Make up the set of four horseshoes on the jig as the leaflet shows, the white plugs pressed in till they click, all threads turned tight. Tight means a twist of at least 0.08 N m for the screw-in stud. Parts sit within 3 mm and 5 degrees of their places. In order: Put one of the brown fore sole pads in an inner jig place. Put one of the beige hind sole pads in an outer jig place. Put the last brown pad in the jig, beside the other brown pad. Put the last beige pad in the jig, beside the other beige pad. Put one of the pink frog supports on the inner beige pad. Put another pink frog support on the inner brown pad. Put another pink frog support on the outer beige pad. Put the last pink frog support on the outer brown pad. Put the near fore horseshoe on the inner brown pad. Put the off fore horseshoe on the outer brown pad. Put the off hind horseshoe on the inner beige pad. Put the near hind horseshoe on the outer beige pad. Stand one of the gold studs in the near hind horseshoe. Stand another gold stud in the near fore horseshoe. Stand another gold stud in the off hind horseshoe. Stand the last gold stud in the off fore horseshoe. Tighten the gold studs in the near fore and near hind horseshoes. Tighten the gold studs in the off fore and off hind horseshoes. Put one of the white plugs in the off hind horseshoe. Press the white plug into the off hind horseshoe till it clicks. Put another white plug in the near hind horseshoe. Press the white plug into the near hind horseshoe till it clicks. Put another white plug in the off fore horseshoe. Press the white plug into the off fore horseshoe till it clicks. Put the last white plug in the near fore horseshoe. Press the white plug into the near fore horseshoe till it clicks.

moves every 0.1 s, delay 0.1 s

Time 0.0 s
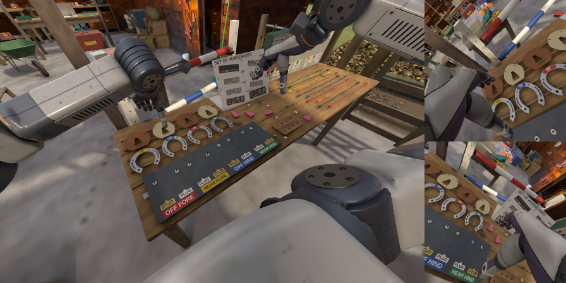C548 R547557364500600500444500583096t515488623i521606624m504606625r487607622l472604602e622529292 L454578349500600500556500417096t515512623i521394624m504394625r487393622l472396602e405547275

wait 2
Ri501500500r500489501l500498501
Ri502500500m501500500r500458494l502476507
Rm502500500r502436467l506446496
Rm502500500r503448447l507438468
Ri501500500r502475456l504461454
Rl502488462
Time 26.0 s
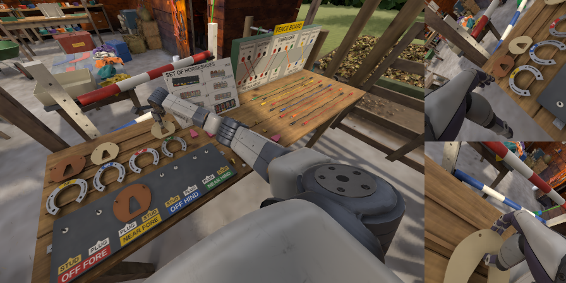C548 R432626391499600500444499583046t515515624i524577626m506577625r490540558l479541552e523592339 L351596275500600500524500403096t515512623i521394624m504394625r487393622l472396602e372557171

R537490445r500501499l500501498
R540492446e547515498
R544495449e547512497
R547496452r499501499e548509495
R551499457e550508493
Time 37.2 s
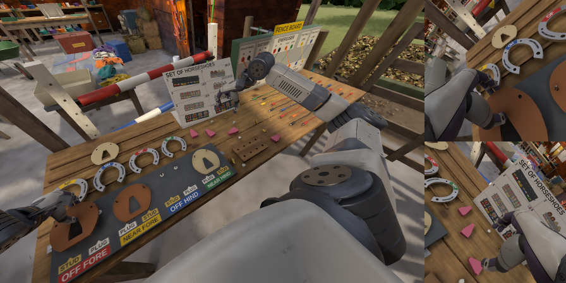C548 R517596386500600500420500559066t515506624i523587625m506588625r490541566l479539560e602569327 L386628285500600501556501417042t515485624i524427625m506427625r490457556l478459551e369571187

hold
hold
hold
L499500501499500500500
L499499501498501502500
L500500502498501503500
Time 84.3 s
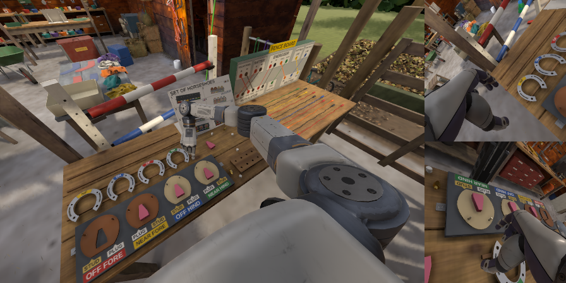C548 R476651367501600498495498400048t515503624i515590625m507543574r490540566l478539560e535582346 L351596275500600500524500403067t515494624i524413626m506412625r490459566l478461560e372558171

R491507513502512501500
R496506507501507501500
hold
hold
hold
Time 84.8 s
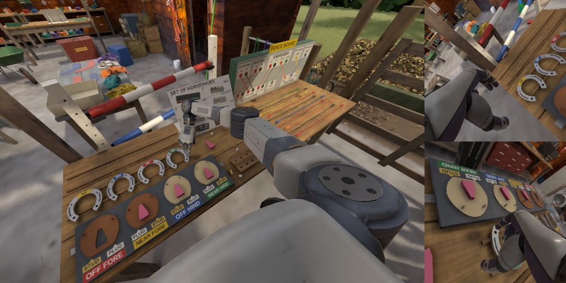C548 R472653372500600499480499402048t515503624i515590625m507543574r490540566l478539560e528583344 L351596275500600500523500403067t515494624i524413626m506412625r490459566l478461560e372558171

hold
B500503500
B500512500
R499500500 B500525500
B500539500
R495499497501500499500 B500550500
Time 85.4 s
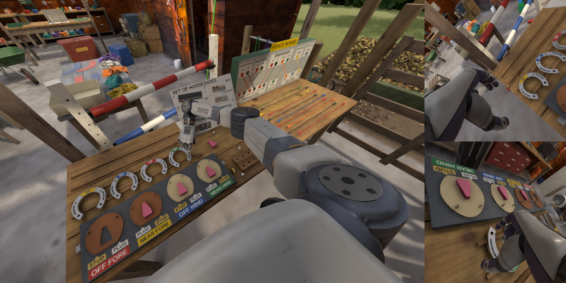C548 R471653372499600499480499402048t515503624i515590625m507543574r490540566l478539560e528583344 L350595275499600500524500403067t515494624i524413626m506412625r490459566l478461560e372558171

B500558501
B500563501
B500564500
B500562500
B500558500
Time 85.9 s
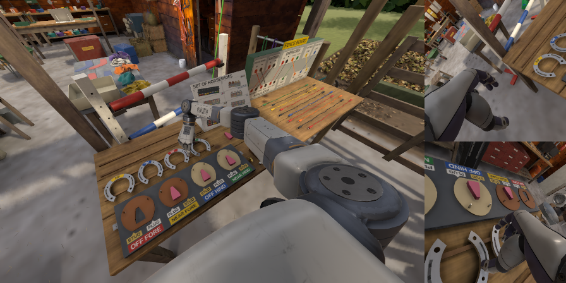C548 R472653372500600500480500402048t515503624i515590625m507543574r490540566l478539560e532583347 L351596275500600500523500403067t515494624i524413626m506412625r490459566l478461560e375558173

B500550500
B500539500
B500528500
B500514500
hold
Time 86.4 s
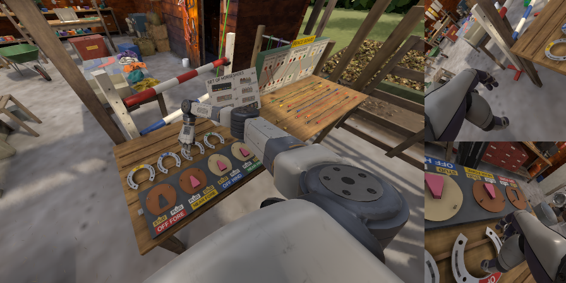C548 R473653373500600500480500402048t515503624i515590625m507543574r490540566l478539560e530583346 L351596275500600501523500403067t515494624i524413626m506412625r490459566l478461560e374558173

hold
hold
hold
hold
hold
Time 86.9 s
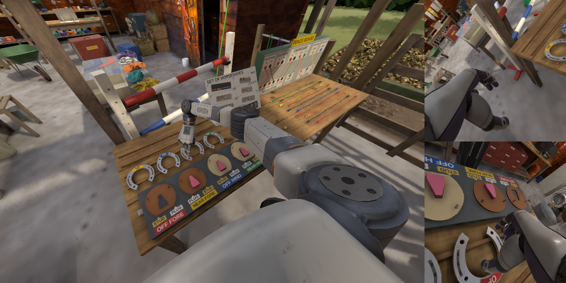C548 R472653372500600500480500402048t515503624i515590625m507543574r490540566l478539560e528583344 L351596275500600500523500403067t515494624i524413626m506412625r490459566l478461560e372558171

hold
hold
hold
hold
hold
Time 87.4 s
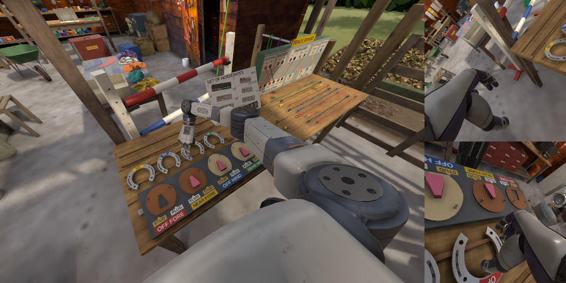C548 R472653372500600500480500402048t515503624i515590625m507543574r490540566l478539560e528583344 L351596275500600500523500403067t515494624i524413626m506412625r490459566l478461560e372558171

R501498501500504500500
R504496502500508500500
R509494505500515500500
R513494508500522500500
R521494514500528500500
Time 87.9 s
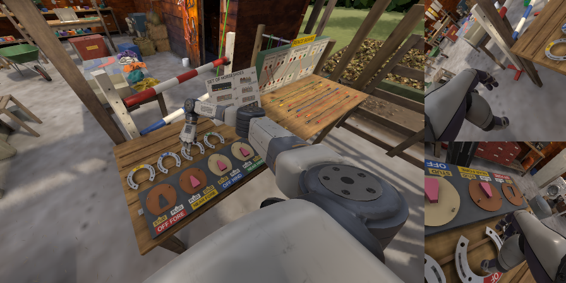C548 R475651374500600500462500407048t515503624i515590625m507543574r490540566l478539560e537583346 L351596275500600500523500403067t515494624i524413626m506412625r490459566l478461560e372558171

R528494519500531501500
R536494524500533501500e553495500
R542495528500534500500
R547497531500533500500
R550498533500533500500
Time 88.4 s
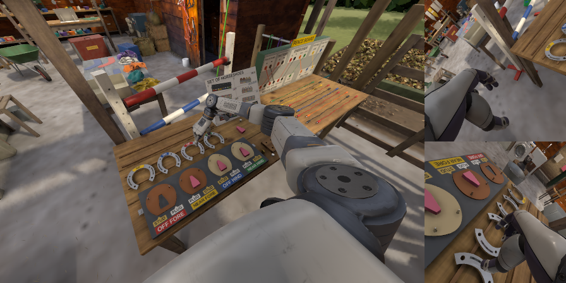C548 R490649384500600500423500436048t515503624i515590625m507543574r490540566l478539560e556581346 L351596275500600500523500403067t515494624i524413626m506412625r490459566l478461560e372558171

R553499535500533500500
R555500537500534500500e539492489
R555501537500534500500e534493489
R555503537501533500500e529493490
R553504535501533500500e525495490
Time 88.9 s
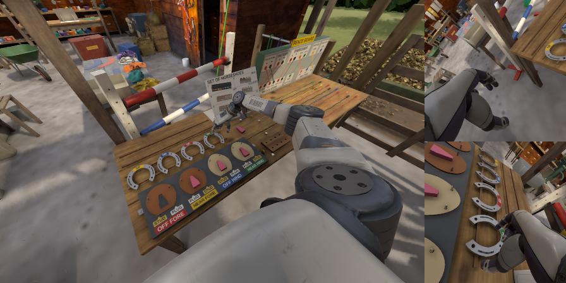C548 R515649401500600499401500487048t515503624i515590625m507543574r490540566l478539560e576579341 L351596275500600500523500403067t515494624i524413626m506412625r490459566l478461560e372558171

R551505534501533500500e520497492
R547506531500533500500e517497491
R543508528500533500500e514497493
R537509524500533500500
R530510520501531500500
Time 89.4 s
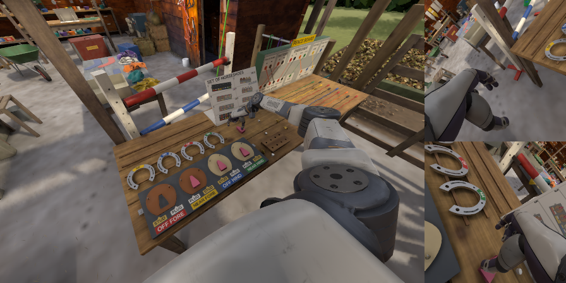C548 R539652417500600499409500541048t515503624i515590625m507543574r490540566l478539560e585577337 L351596275500600500523500403067t515494624i524413626m506412625r490459566l478461560e372558171

R520509514501526499500
R514508510500521499500
R508508506500514500500
R505508504500508500500
R502507501
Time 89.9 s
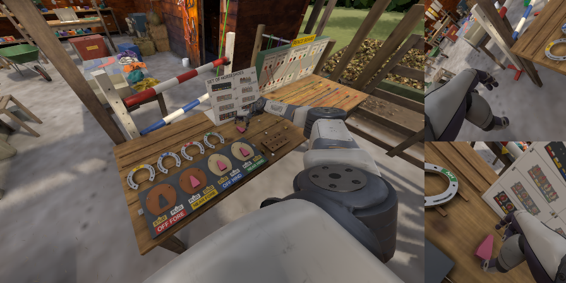C548 R547656422500600500430500571048t515503624i515590625m507543574r490540566l478539560e589576335 L351596275500600500523500403067t515494624i524413626m506412625r490459566l478461560e372558171

hold
hold
hold
R500506500
R500512501501499500500
R500515501
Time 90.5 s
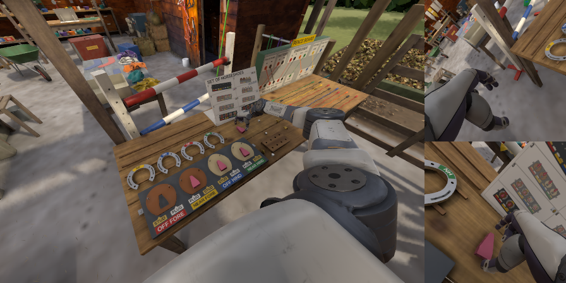C548 R547658423500600500431500572048t515503624i515590625m507543574r490540566l478539560e588577336 L351596275500600500523500403067t515494624i524413626m506412625r490459566l478461560e372558172

R501512501t500505500i500495500
hold
Rt500505500
R500500500t500504500i500495500
Rt500504500i500495500
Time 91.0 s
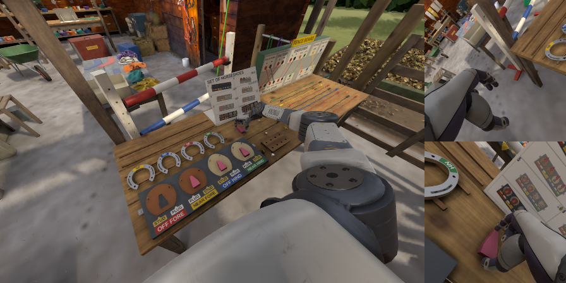C548 R547662423500600500430500572041t515508624i515586625m507543574r490540566l478539560e586580336 L351596275500600500523500403067t515494624i524413626m506412625r490459566l478461560e372558171

Rt500504500i500495500
Rt500499500i500499500
Rt500504500i501495500m500500499r500500499l501500499
Rt500510499i501490499m500500497r500500497l501500497
Rt501514499i501487499
R500499500m500500497r500500497l501500497
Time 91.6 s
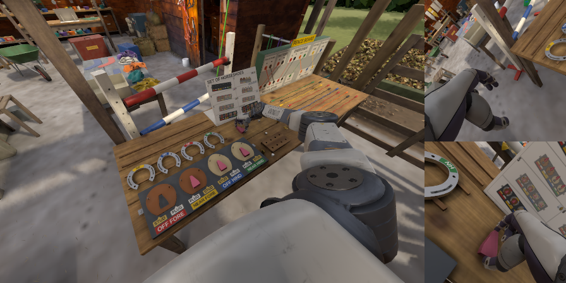C548 R547662423500600501430500572037t515510624i515581625m507544573r490540565l479539559e586580336 L351596275500600500523500403067t515494624i524413626m506412625r490459566l478461560e372558171

R500493500t501514499i501486499m500500497r500500497l501500497
R500486499m500500497
R496478495500501500500m500500497r500500497l500500498
R489473488499502500500t501515499m500500497r500500497l500500498
R478471475499502499500
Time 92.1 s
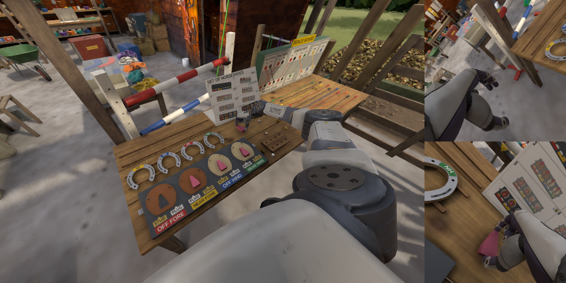C548 R547657422500600500431500572036t515511624i515581626m507544568r491540560l479539554e590575334 L351596275500600500523500403067t515494624i524413626m506412625r490459566l478461560e372558171

R468473463498503499500m500500497r499501497l500501498e523471491
R460477453498503499500
R456482450
R455486448499502499500m500501498r500501499l500501499
R455489448498502499500
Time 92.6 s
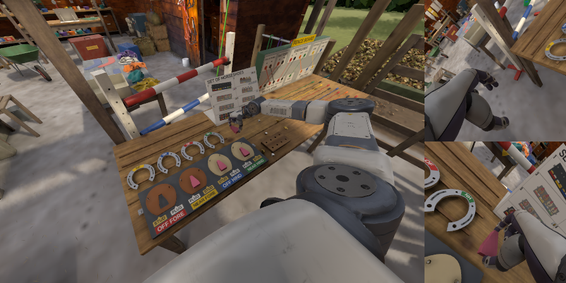C548 R532646405502600499434502575036t515511625i515581626m507544565r490541557l479540552e598566331 L351596275500600500523500403067t515494624i524413626m506412625r490459566l478461560e372558172

R454491448498503499500
R454493448r500502499l500501499
R453495447499502500500
R454496448499502500500e484508511
R454497448499502500500
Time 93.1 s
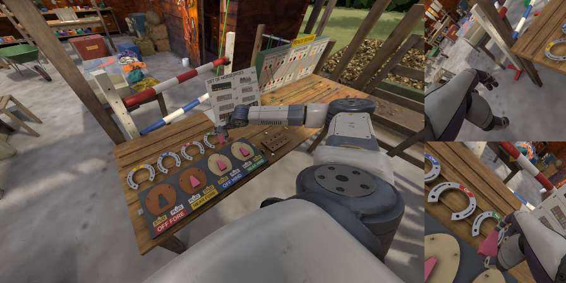C548 R508641377503600497436504577036t515511625i515581626m507545563r490543556l478542551e596568333 L351596275500600500523500403067t515494624i524413626m506412625r490459566l478461560e372558171

R454498448499502499500
R454500447498502499500
R454501447
R455502447499502500500e455524515
R454503447499502500500e448525514
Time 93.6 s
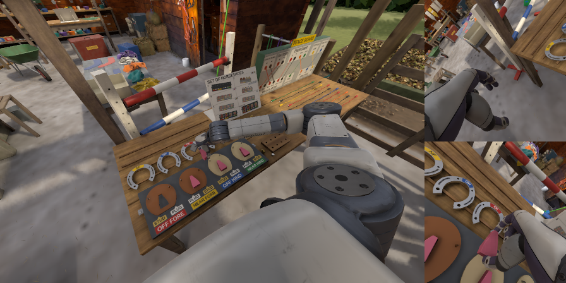C548 R488641354504600495439506579036t515511625i515581626m507545563r490543556l478542551e584575339 L351596275500600500523500403067t515494624i524413626m506412625r490459566l478461560e372558171

R455504448499502499500e443525512
R455506448e438527507
R454507447499501499500e435528501
R455510448498502499500e434528495
R457513449498503499500e435527489
